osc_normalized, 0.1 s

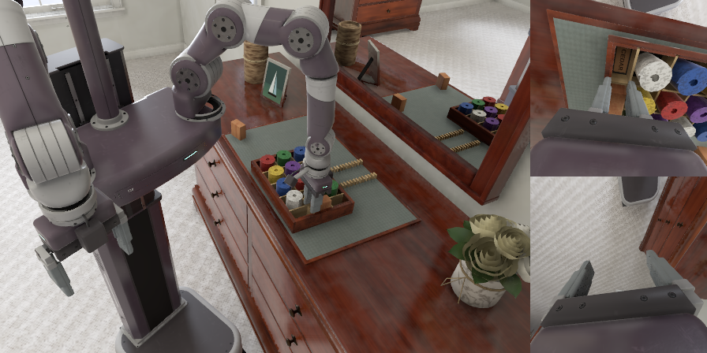R 320 -262 361, 0 0 -100, 0 100 0, 94. L 349 326 77, 0 0 -100, -90 43 0, 28. Base. Camera 761 -384 877, -48 58 -65, 76 65 2

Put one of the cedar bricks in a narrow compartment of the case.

[0.000, 0.000, 0.000, 0.000, 0.000, 0.000, -1.00, -0.002, 0.000, -0.006, 0.000, 0.000, 0.000, 0.53, 0.000, 0.000, 0.000]
